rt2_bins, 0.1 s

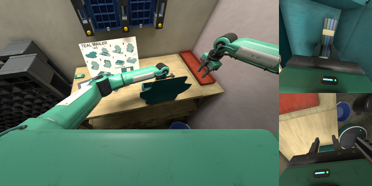R 576 -419 194, 1 0 -100, -98 -19 -1, 45. L 497 -155 43, -32 -6 -95, -93 -17 33, 32. Base. Head 0 57. Camera 126 -3 657, 54 0 -84, 0 -100 0

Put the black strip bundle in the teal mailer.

0 128 128 128 128 128 128 152 128 128 127 128 128 128 156 128 128 128 128 128
